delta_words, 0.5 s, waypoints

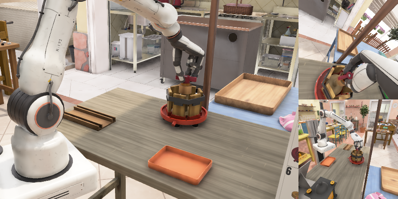R 161 394 1246, 0 100 0, 87 0 50, 16, tips 11 49 175, 34 81 176, 10 92 178, -14 61 80, -31 60 73. Base. Camera 589, 1 37 93, 100 -2 0

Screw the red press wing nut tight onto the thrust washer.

R right 2 up 2 away 2 cw 12 close 14t524529489i498494498m498481493r500500500l501500500 B500500500
